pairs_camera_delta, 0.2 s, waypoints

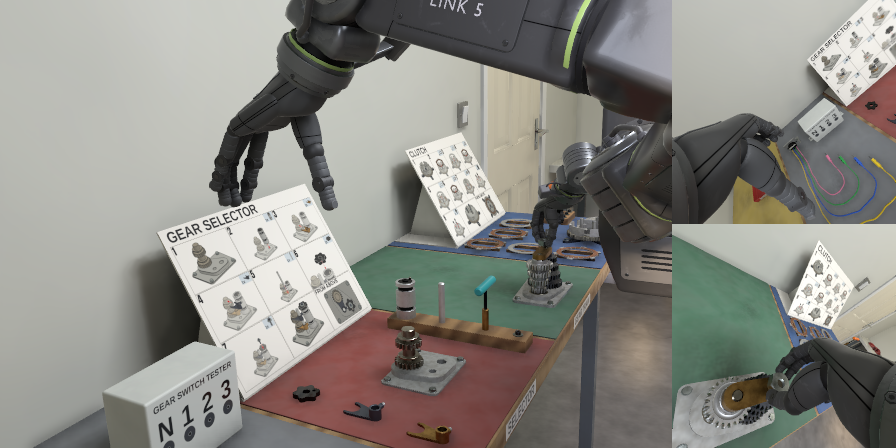R 452 33 1394, 5 96 26, -23 -24 94, 23, tips 16 24 104, 21 59 105, 5 60 105, -9 36 47, -18 35 43. L -49 -26 601, 6 97 24, 85 8 -52, 81, tips 13 10 103, 18 -89 104, 3 -90 105, -11 -90 102, -24 -88 86. Base. Camera 514, -6 -97 -24

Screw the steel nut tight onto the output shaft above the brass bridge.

R: position x=-4 y=-2 z=+10 rotation rx=+1.8 ry=-0.6 rz=-0.2 grip=+3 thumb thumb_x=+0 thumb_y=-1 thumb_z=+0 index index_x=-1 index_y=+1 index_z=+0 middle middle_x=+0 middle_y=+2 middle_z=+0 ring ring_x=+0 ring_y=+0 ring_z=+0 little little_x=+0 little_y=+0 little_z=+0 | L: position x=+1 y=+0 z=+0 rotation rx=+0.0 ry=+0.0 rz=+0.1 | base forward=+0 left=+0 turn_left=+0.0
